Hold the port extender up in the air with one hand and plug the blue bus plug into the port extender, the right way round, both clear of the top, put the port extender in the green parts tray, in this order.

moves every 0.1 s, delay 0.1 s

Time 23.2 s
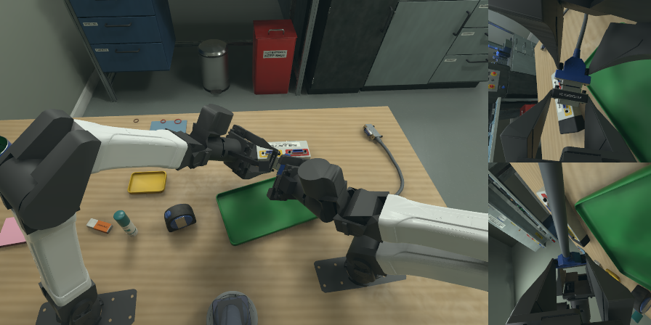C551 R526631353458533585463579451053 L520626357576549542479581445060

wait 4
R498493501502499502500
R499496500501499502500
R497494501
R495492502502499503500
R491491502503497503500 L505492496502502498500
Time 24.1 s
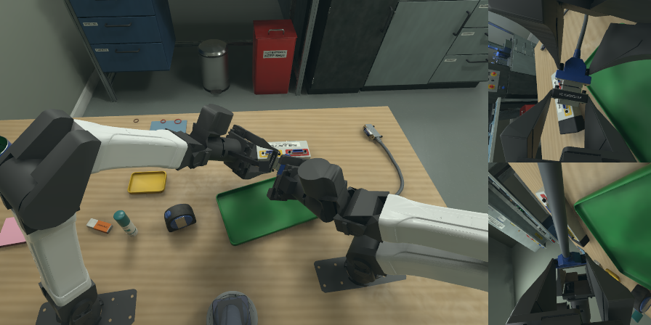C551 R526631353457533584462578450053 L520626357576549542479581445060

R487491502503495504500 L509490491502504497500
R483488501503493506500 L513488485501507496500
R479484499504491507500 L517486479501509495500
R480484499503491508500 L517485478501510494500
L517486478
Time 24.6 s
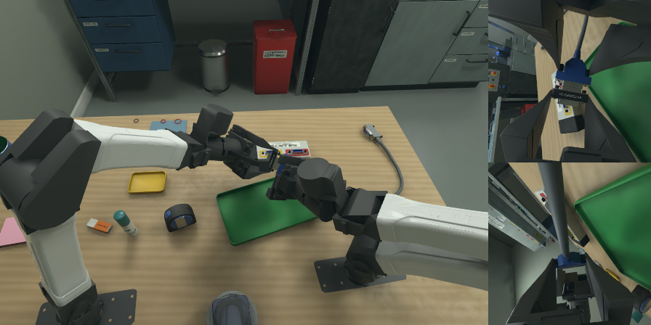C551 R525631354456532584463579450053 L521626357576548542479581446060

R480484498
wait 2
R472477497504489510500 L524481468501514493500
R463471495504486513500 L531477457501519491500
R454465493504481514500 L538473445501523488500
R447458491505476516500 L544467433500528486500
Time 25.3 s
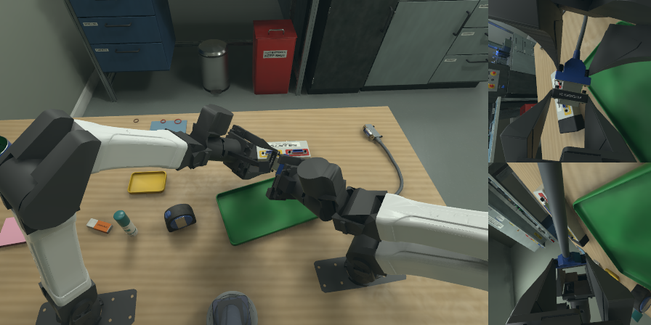C551 R524631354455532583463578450053 L521627357577549542478581446060

R440452489506472518500 L548462422500532484500
R435446487507469520500 L551458412499536483500
R431442485507467523500 L553456406499538482500
R428439483508467526500 L554454402499540481500
R428445480507470530500 L554453402
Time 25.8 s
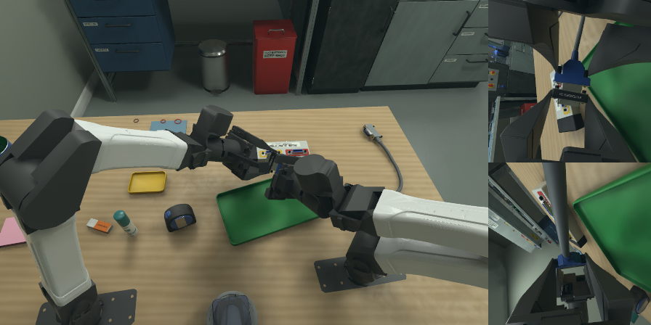C551 R523631355454535582468579448053 L522627356577549542478581446060

R429450478507473533500
R429450479507473534500
R430445481
R431437484508467527500 L555446404499541477500
R432432485509465523500
